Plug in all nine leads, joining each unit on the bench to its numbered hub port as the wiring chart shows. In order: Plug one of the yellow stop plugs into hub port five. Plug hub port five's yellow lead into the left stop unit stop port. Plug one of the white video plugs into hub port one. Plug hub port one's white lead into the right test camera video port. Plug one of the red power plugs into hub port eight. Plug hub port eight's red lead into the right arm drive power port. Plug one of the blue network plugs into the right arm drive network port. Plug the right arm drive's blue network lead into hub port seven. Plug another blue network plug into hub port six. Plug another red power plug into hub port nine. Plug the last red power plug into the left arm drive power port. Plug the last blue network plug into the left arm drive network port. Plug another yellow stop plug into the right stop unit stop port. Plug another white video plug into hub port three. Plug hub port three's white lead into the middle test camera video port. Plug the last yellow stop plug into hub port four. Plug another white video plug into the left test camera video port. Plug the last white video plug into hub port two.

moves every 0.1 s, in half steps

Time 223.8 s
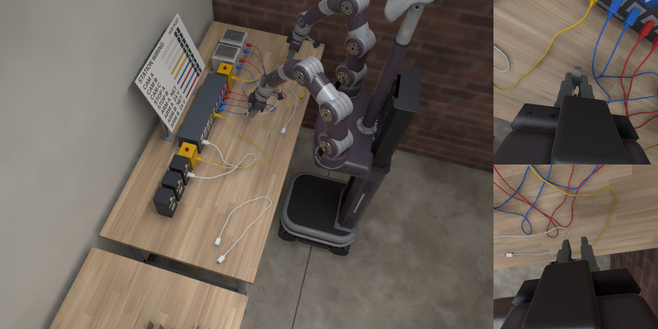C558 R550846612479598505529501596022e599741574 L501869543466594501503500600017e552763507

L424492455499516503500
L424492455499516503500
L422492456501518502500
L423496458501518502500
L425502459501516502500
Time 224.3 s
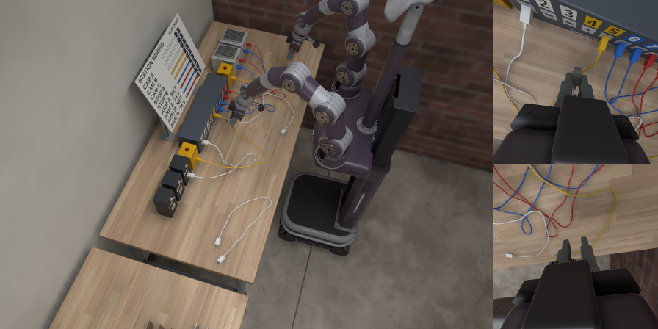C558 R550846612479598505529501596022e599741574 L480868532467594507520500598017e540764500

L432510465501516502500
L448524478499514503500
L463534489498510501500
L476532499
L484526502501502502500
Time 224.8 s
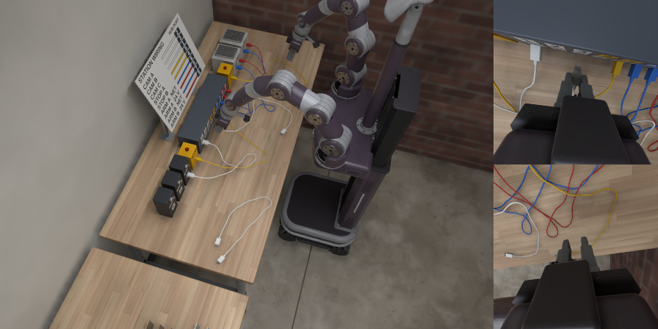C558 R550846612479598505529501596022e599741574 L466875527468594510530500595017e530771498

L486516503
L491506504
L494498502
hold
hold
